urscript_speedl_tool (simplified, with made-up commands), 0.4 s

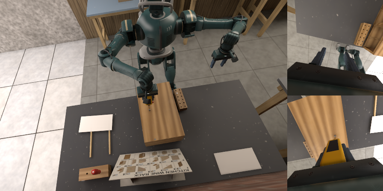R -37 792 408, 0 100 -3, -99 0 -15, 42. L 418 791 640, -2 100 -2, -99 -2 -14, 58. Base. Camera 1105, -7 87 48, 100 8 0

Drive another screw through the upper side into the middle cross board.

right: speedl(in_tool([0.001, -0.001, 0.006, 0.00, 0.00, 0.00]), a=5)
right: rq_move(180)
left: speedl(in_tool([0.000, 0.000, 0.000, 0.00, 0.00, 0.00]), a=5)
left: rq_move(120)
set_base([0.000, 0.000, 0.000])
